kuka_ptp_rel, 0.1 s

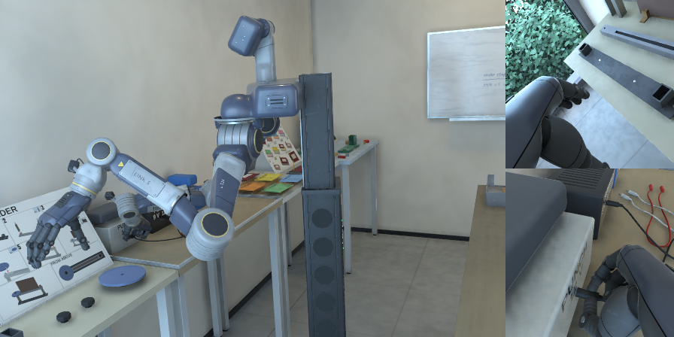R joints -20 41 -14 48 -37 -100 148, 586 -149 33, 49 -19 -85, -35 -94 0, 0, tips 16 37 105, 18 57 108, 7 45 63, -10 43 56, -22 42 51. L joints 79 58 -56 102 28 -98 47, 442 511 243, 7 -1 -100, -58 -81 -4, 96, tips 15 12 123, 21 -106 124, 4 -106 125, -13 -107 122, -28 -104 102. Torso joints 590. Base. Camera -167 1441 610, 17 -96 -20, -98 -16 -7

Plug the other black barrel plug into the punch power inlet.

R: PTP_REL {A1 -0.02, A2 -0.49, A3 -0.04, A4 0.82, A5 -0.07, A6 -0.34, A7 -0.11}
R: SET_thumb({thumb_x -1.3, thumb_y -4.0, thumb_z 3.2})
R: SET_index({index_x -1.5, index_y 4.0, index_z 3.4})
